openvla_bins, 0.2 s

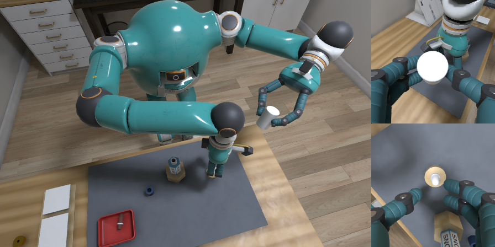R 89 122 598, 2 55 83, -17 82 -54, 27, tips 0 -23 145, 12 21 146, -12 21 146. L 208 -19 486, -61 79 11, -70 -59 40, 25, tips 0 22 145, 12 -20 146, -12 -20 146. Base. Camera 1496, -1 -55 -84

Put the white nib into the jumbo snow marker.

128 135 139 128 128 128 54 128 128 128 128 128 128 128 128 128 128 128 128 128 128 128 20 128 128 128 128 128 128 128 128 128 128 128 128
